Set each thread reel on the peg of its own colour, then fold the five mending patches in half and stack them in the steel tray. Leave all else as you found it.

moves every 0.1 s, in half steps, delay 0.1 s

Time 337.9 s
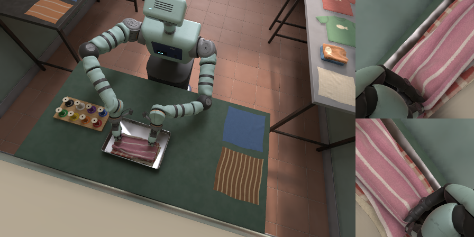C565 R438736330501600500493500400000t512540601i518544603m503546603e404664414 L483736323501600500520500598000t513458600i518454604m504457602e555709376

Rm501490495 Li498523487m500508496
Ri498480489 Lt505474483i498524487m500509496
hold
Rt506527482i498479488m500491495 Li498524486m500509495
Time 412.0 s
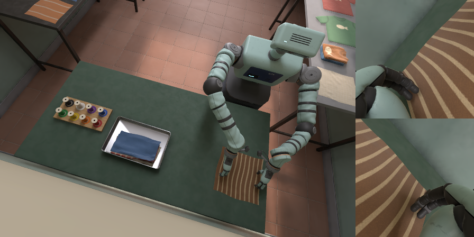C565 R583737288499600497470497405056t512505604i518573605m503573605e556665373 L629737274499600497530503595056t512495604i518427605m503427605e697708339

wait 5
L500496502
hold
hold
R501498504
R501504504 L502502502
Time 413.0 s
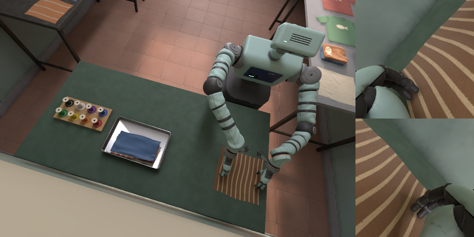C565 R583737288499600497470497405056t512505604i518573605m503573605e556665373 L629737274499600497530503595056t512495604i518427605m503427605e697708339

R500508502 L502504502
R500506502
R500504502
R501504504 L501498504
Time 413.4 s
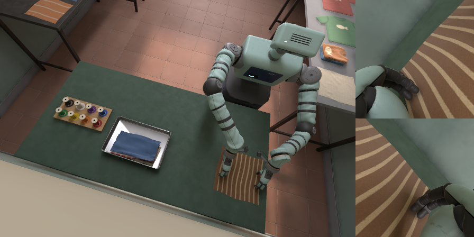C565 R583739288499600497470497405056t512505604i518573605m503573605e556666372 L629738273500600497530503595056t512495604i518427605m503427605e697709339

hold
R500502502 L498500502
hold
L500498500
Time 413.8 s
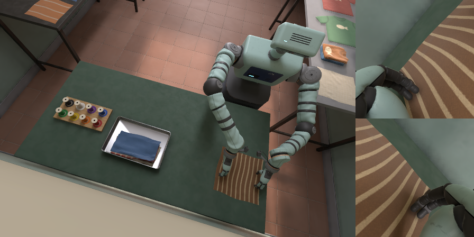C565 R583739288499600497470497405055t512506604i518573605m503573605e556666372 L629739274500600497530503595056t512495604i518427605m503427605e697709339

Rt501503500i500497500m500497500 Lt501497500i500503500m500503500
R500500500t501507500i499495500m500498500 L500500500t501492500i500505500m500502500
R500502498t500503500i500497500m500498500 L500500498t500497500i500502500
R499502496t501507500i500496500m500498500 Lt501493500i500503500m500502500
